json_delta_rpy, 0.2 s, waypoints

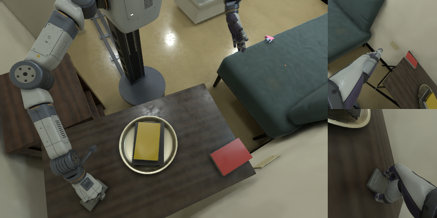R 619 -631 15, 13 -38 -92, 95 32 0, 36, tips 15 13 125, 15 86 126, 6 44 68, -10 40 60, -21 40 55. L 468 291 218, 33 -83 -46, -73 -53 44, 29, tips 56 -104 74, 26 -141 100, 5 -153 102, -17 -145 98, -40 -123 85. Camera 739 -370 790, -29 27 -92, 62 78 3

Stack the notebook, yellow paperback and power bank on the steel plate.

{"right": {"position": {"x": -0.1, "y": -0.1, "z": 0.2}, "grip": 0.22, "thumb": {"thumb_x": 1.6, "thumb_y": 27.4, "thumb_z": -5.3}, "index": {"index_x": 2.3, "index_y": -28.8, "index_z": -4.0}, "middle": {"middle_x": 0.0, "middle_y": 0.0, "middle_z": -3.5}, "ring": {"ring_x": 0.0, "ring_y": 1.0, "ring_z": -3.4}, "little": {"little_x": -0.1, "little_y": 1.0, "little_z": -2.4}}, "left": {"position": {"x": 0.1, "y": -0.1, "z": 0.0}, "thumb": {"thumb_x": 0.7, "thumb_y": 0.3, "thumb_z": 0.7}, "index": {"index_x": 0.2, "index_y": -2.4, "index_z": -3.2}, "middle": {"middle_x": -0.3, "middle_y": -0.6, "middle_z": -0.7}, "little": {"little_x": -0.1, "little_y": -0.1, "little_z": -0.1}}}
